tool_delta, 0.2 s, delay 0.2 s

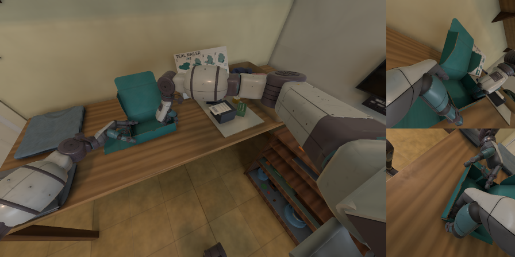R -117 549 517, 36 91 20, -83 41 -37, 0, tips 22 43 152, 25 70 152, 9 55 82. L -319 529 445, 92 35 19, 21 -1 -98, 77, tips 21 8 153, 21 -124 155, 8 -54 92. Base. Camera 590, 0 75 66, 100 0 0

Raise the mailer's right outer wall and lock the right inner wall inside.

R498501503478501500500t503526491i503483494m500500499 L487500504499503494483t501496500i491504498m500498503 B500500500
